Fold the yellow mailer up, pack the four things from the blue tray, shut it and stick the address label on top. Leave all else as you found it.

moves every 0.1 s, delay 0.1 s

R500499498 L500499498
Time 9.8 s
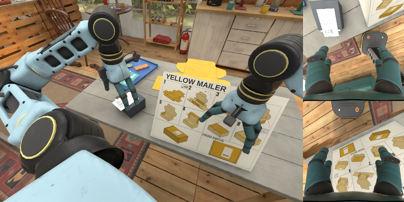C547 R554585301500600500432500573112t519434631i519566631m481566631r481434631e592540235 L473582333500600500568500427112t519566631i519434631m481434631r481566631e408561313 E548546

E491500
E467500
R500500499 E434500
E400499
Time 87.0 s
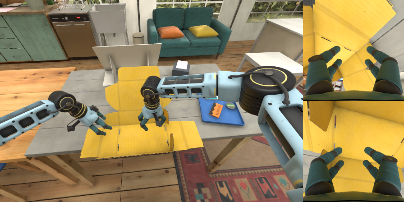C546 R500638338501600500404501472050t519467631i519533631m481532631r481467631e565557308 L440635338542590516450508586060t519538631i519462631m481462631r481538631e385573261 E494546

R501550498 L464504515513531488500
R501537499 L464510524511521487500
R502521499 L467518536508509486500
L472523542506501487500
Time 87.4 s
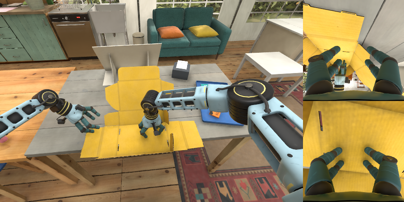C546 R500650339500600500404500473050t519467631i519533630m481532631r481467631e563564308 L428638345559580513478501598060t519538631i519462631m481462631r481538631e389577264 E494546

L489522534503498491500
Rt500501501m500502501r500500501 L508515520
R502509499i500501501 L527507509501499499500
L539504504
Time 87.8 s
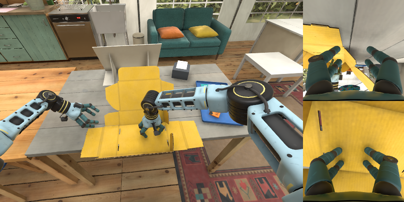C546 R500650339500600501404500473050t519467631i519533630m481532631r481467631e563564308 L428643354565574515476500597060t519538631i519462631m481462631r481538631e398582272 E494546

L542503498500500501500
L540503492500500502500
Ri500500502m500502501 L531503482500500503500
L522501474499500505500
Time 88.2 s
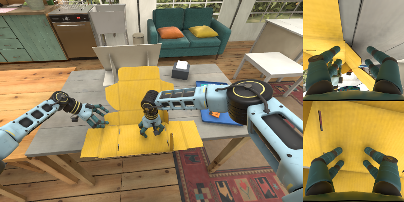C546 R500650339500600501404500473050t519467631i519533631m481532631r481467631e562564308 L440644352564575516476500597060t519538631i519462631m481462631r481538631e396583271 E494546

L514497468498502507500
Ri500501501m500503501 L510491466498504510500
L512489467499505513500
L517490469500505517500
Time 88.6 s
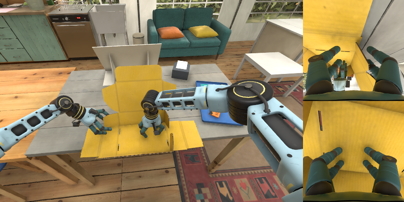C546 R500650339500600500404500473050t519467631i519533631m481532631r481467631e563564308 L444643342556582513479499598060t519538631i519462631m481462631r481540631e389579265 E494546

L525492475501506520500r500498500
L532494481501507524500r500497500
Rr500499501 L537497490500506525500r500496500
Rm500504500r500499500 L539500499500503526500e531492539
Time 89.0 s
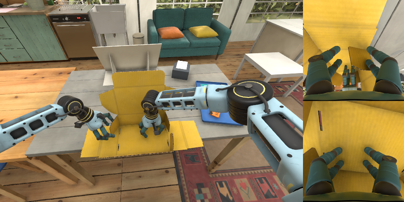C546 R500650339500600500404500473050t519467631i519533631m481532631r481467631e563564308 L453641335534593511486493599060t519538631i519462631m481462631r481540631e390575268 E494546

L538504508499501523500r500496500
L535508515499501520500
Rm500504500 L529513520499501515500
L524516521
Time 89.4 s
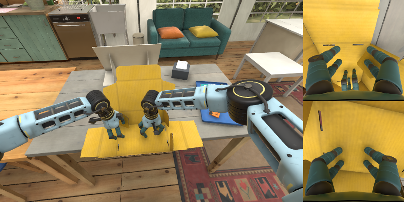C546 R500650339500600500404500473050t519467631i519533631m481534631r481467631e562564308 L463643338512599509489492599060t519538631i519462631m481462631r481536631e403574281 E494546

L515513516500500505500r500501500
L508508509
Rm500500501 Lr500502500
Rr500498501
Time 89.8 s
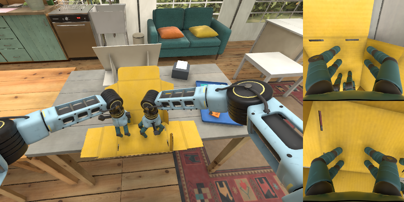C546 R500650339500600500404500473050t519467631i519533631m481535631r481467631e562564308 L467646342507599509489492599060t519538631i519462631m481462631r481536631e410576284 E494546

Lr500503500
Rm500499500
Ri500502501 Lr500503501
Rm500498500 Lr500503501
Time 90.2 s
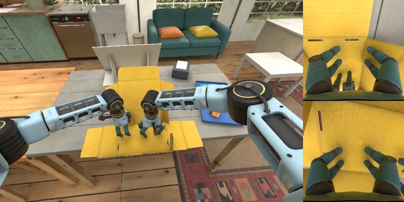C546 R500650339500600500404500473050t519467631i519533631m481535631r481467631e562564308 L467647342507599509489491599060t519538631i519462631m481462631r481537631e410576284 E494546

Lr500503500
Rm500497500
L500501502
Rt499501501 Lr500502500
Rm500496500
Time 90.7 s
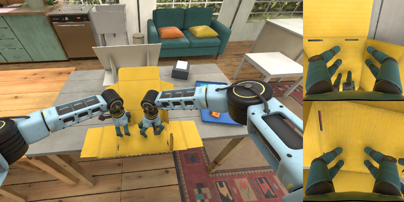C546 R500650339500600500404500473050t519467631i519533631m481535631r481467631e562564308 L467647342507599510489491599060t519538631i519462631m481462631r481538631e410576284 E494546

L501500501
Rr500498500
Rm500495499
R502510499500499500500
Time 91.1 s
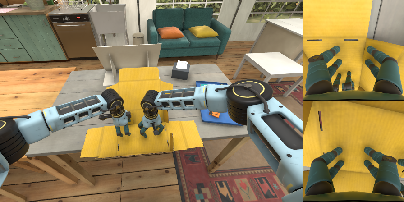C546 R500650339500600500404500473050t518467631i519533631m481534631r481467631e562564308 L467647342507599509489491599060t519538631i519462631m481462631r481538631e410576285 E494546

L498494500500500499500
Rt500501500m500500501 L494481499500500498500
Ri500502500m500502500 L492464497
L493448496r500501500
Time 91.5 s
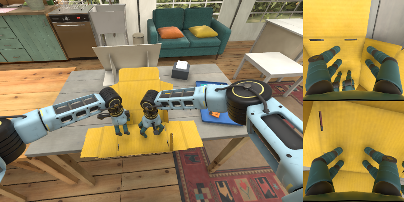C546 R500650339500600500404500473050t518467631i519533631m481531631r481467631e562564308 L465641342509599510489491599060t519538631i519462631m481462631r481539631e407574284 E494546

Rm500503500 L491447486499500497500t500495500i500505500m500505500r500496500
Ri500502501m500503501 L484458469498500492500r500495500
L476473452497501487500t500495500i500505500m500505500
Rm500503501 L470486441497501484500t500497500i500504500m500504500r500495500
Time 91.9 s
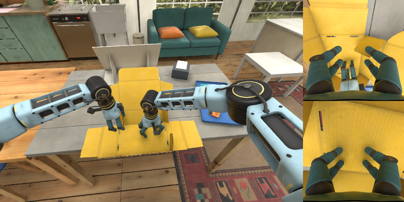C546 R500650339500600500404500473050t518468631i519534631m481531631r481467631e562564308 L461626334516598510489492599051t519533631i519466632m481466631r481535631e396569277 E494546

Rm500504501 L468492437496502483500m500503500
Ri500501501 L468495435496502483500t500493499i500511498m500511498r500489498
Rm500505501 L470501439496502482500t500497499i500504499m500503499r500497499
L472512444497501481500t500501500i500499500m500498500r500501500
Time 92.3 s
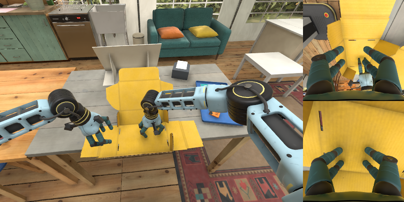C546 R500650339500600500404500473050t518467631i519533631m481531631r481467631e562564308 L451624313535593507489496599039t519528630i519473631m481474630r481528630e380567254 E494546

Rt500500501m500506501 L478524458498501483500r500503501
L485535477498501488500
Rm500506501 L492541493
Rm500506501 L495543504499500498500
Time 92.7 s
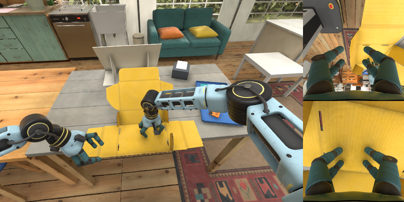C546 R500650340500600500404500473050t519467631i519533631m481532631r481466631e562564308 L446634303549587505490500600045t519531631i519469631m481469631r481531631e376566241 E494546

Rt500499500i500501501m500507501 L498537512
L501524521e508511521
L503512529
Rm500507501 L504505533500500502500
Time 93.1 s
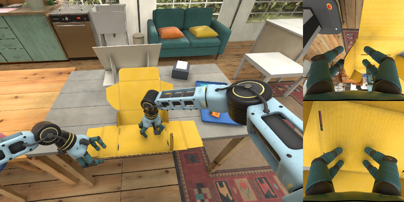C546 R500650339500600500404500473050t519467631i519533631m481532631r481466631e562564308 L445643309550587505490500600046t519531631i519469631m481469631r481531631e378570246 E494546

Rm500507501 L503501535500500504500
Rm500508501 L503498535500499507500m500501500
Rr500500501 L507496534499500510500m500503500
L514496531497501513500
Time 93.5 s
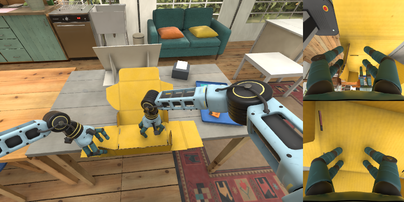C546 R500651339500600500404500473050t519467631i519533631m481532631r481466631e563564308 L446644320544589504491501600046t519531631i519469631m481466631r481531631e382573256 E494546

L523497526495501514500m500505500
Rm500508501 L529499520494501515500
L533501513494501514500m500506500
L535502506493501514500
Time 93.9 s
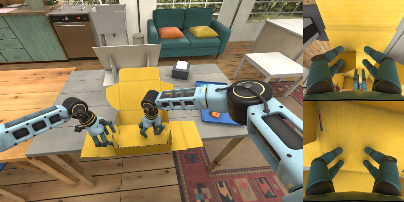C546 R500650339500600500404500473050t519467631i519533631m481533631r481466631e562564308 L453643327530595497492506599046t519531631i519469631m481468631r481531631e392574270 E494546

Rr500501500 L535504499494501513500m500504500
L534506492495501512500
L531508485497501509500
Ri500501501 L527510479m500499500
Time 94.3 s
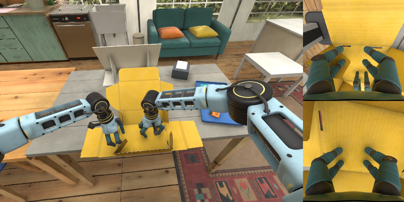C546 R500650339500600500404500473050t519468631i519534631m481533631r481467631e562564308 L464645325516598490492511599046t519531631i519469631m481473631r481531631e401575279 E494546

L520509480
Ri500500501 L512506487m500497500
L505503494
Lm500497500
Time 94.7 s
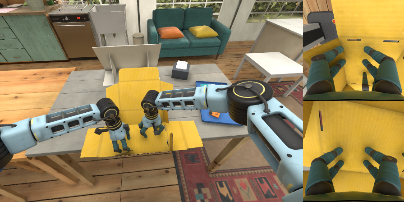C546 R500650339500600500404500473050t519468631i519534631m481533631r481467631e562564308 L469647320515598490492511599046t519531631i519469631m481471631r481531631e403577279 E494546

Rt500498500 Lm500497500
Rt500498501 Lm500497500
Lm500497500
Lm500497500
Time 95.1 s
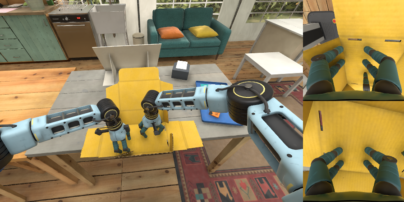C546 R500650339500600500404500473050t519468631i519533631m481534631r481467631e562564308 L469647320515598490492512599046t519531631i519469631m481470631r481531631e403577279 E494546

L499498501m500497500
Rt500497501i500500501r500501500 L495489506
Rm500506500 L491476510
L491458510
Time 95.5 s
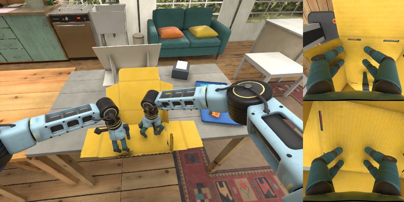C546 R500650339500600500404500473050t519467631i519533631m481534631r481467631e562564308 L468644321515598490492511599046t519531631i519469631m481468631r481531631e402575279 E494546

L492446505499498499500t500495500i500505500m500504500r500495500
Rm500503500 L485449497497489493500
Rt500498500m500501500 L473462490493478486500t500495500i500505500m500505500r500495500e463487469
Rm500499500 L461478484490469479500t500497500i500503500m500505500e452493450
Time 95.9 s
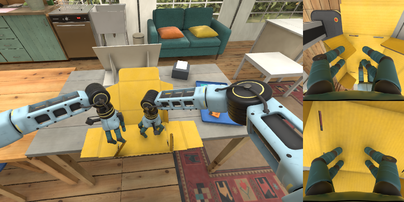C546 R500650339500600500404500473050t519467631i519533631m481538631r481467631e562564308 L463628321522597490483514597037t519527631i519473631m481471631r481527631e395570275 E494546

L453489481489463475500t500497499i500505499m500504499r500495499
Rm500498500r500502500 L450494479488460473500t500493498i500511497m500510498r500489497
Rt499500500i500499500m500499500 L450498478488459473500t500500501i500501500m500501500r500499500
Rt500504499i500494499m500493499r500507499 L451504476487460472500t500502501i500497501
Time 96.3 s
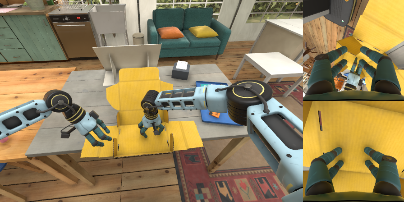C546 R500651339500600500404500473050t519466631i519532631m481537631r481466631e563564308 L449625315553585495451535580025t519522630i519480630m481478630r481520630e380568253 E494546

Rt500508499i500489498m500489499r500512498 L454513474486461472500m500497501r500505501
Rm500488499 L458528470485465472500
Ri500490499r500510499 L463541467484468472500
Rt500504500i500497500m500493500r500501500 L467551465484471473500
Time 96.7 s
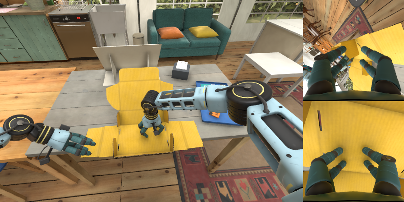C546 R500651339500600500404500473039t519469630i519524630m481534630r481476629e563564308 L435632305577563510441565548033t519525631i519476631m481476631r481524631e374564233 E494546

Rt500502500i500503501m500494500r500497501 L470556465485472473500
R502509499t500501501i500505501m500495500r500495501 L475559472491472476500
Rt500500501i500506501m500496500r500495501 L481560481498471480500
Ri500506501m500497500r500495501 L489561493506469485500
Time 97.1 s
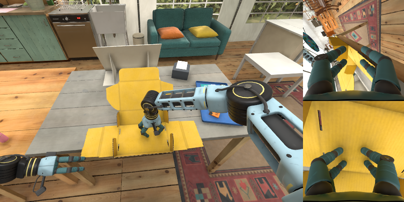C546 R500651339500600500404500473040t519469630i519525630m481534630r481474630e563564308 L426650296586541530453585521033t519525631i519476631m481476631r481525631e375569230 E494546

Ri500506501 L495557501510470491500
Rt500500501m500498501r500496501 L499542503509478496500
Rt500499501 L500522503505487499500
Ri500506501r500496501 L501507502
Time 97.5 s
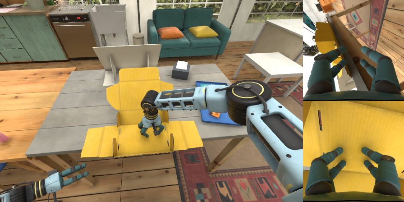C546 R500651339500600500404500473042t519469631i519527630m481534630r481472630e562564308 L424665296578530555455587517033t519525631i519476631m481476631r481525631e379581231 E494546

hold
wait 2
Rm500499501r500496501
hold
L503499501
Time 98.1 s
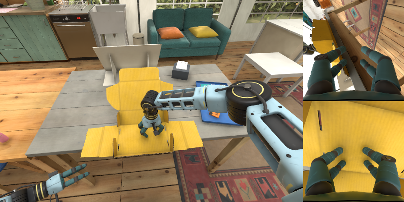C546 R500651339500600501404500473044t519469631i519529630m481534631r481472631e562564308 L424665297577529557454587517033t519525631i519476631m481476631r481525631e379581231 E494546

Rm500499500
hold
hold
hold
L499499518
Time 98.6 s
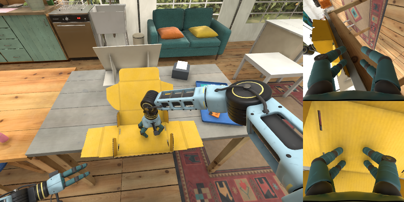C546 R500651339500600500404501473044t519469631i519529630m481534630r481472631e562564308 L425665297577529557454587517033t519525631i519476631m481476631r481525631e379581231 E494546

L498497532
L499486532499503500500
L500473520497505499500
L502464509496507500500
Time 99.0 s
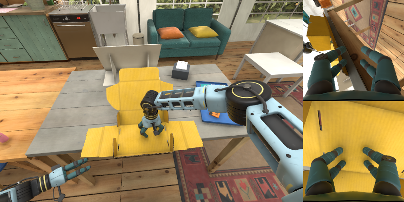C546 R500651339500600500404501473044t519469631i519529630m481534630r481472631e562564308 L424663305578529555455588517033t519525631i519476631m481476631r481525631e379581234 E494546

L504461505496509501500
L505462505496514507500
L505465506496519514500
L506466507497522519500
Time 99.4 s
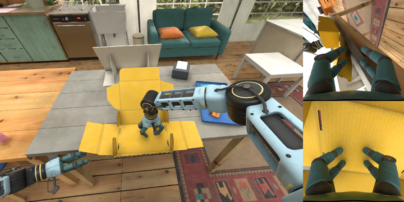C546 R500651340501600501404501473044t519469631i519529630m481534630r481472631e562564308 L426651306583535544454587518033t519525631i519476631m481476631r481525631e376572233 E494546

L506467508497523522500t500503500i500496500m500495500r500503500
L509466510496521524500
L512465512496519526500i500497500m500494500r500503500
L519462516496514528500
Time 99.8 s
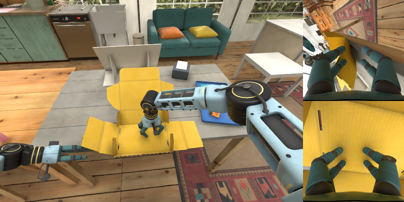C546 R500651340501600501404501473044t519469631i519529630m481534630r481472631e562564308 L428640308580556522440575528039t519527631i519473631m481473631r481527631e375566234 E494546

L525460520496509530500t500503500i500497500m500494500r500503500
L531462525494499529500r500503500e503492526
L535466528492490525500m500495501
L539471530491483521500
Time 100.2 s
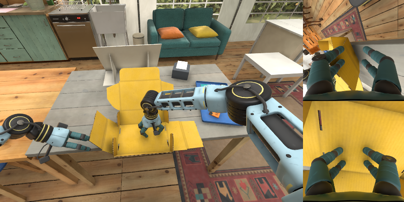C546 R500651339501600501404501473044t519469631i519529630m481534630r481472631e562564308 L435628314559580511421554530044t519530631i519470631m481468631r481530631e376563242 E494546

L543477530491481517500
L546483529491481513500m500499500
L542490526491482509500
L514497516494485505500
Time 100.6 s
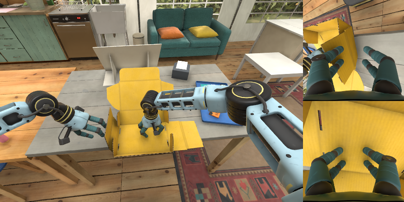C546 R500651339501600501404501473044t519469631i519529630m481534630r481472631e562564308 L448621324541591512409540507045t519530631i519470631m481467631r481530631e382564259 E494546

L481503506497489502500m500499500
L456507498499492500500m500501500
L445509495500494500500
L443512494
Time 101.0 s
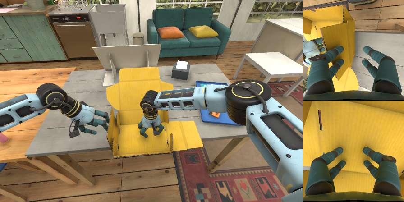C546 R500651339501600501404501473044t519469631i519529630m481534630r481472631e562564308 L442622326537592513408538493045t519530631i519470631m481468631r481530631e380563254 E494546

L445510495t500496500i500504500m500505500r500496500
L453495496498500505500m500505500
L465477498496501509500t500499500i500502500m500502500r500499500
L495468506494501513500t500494499i500509498m500509498r500491499e505487518
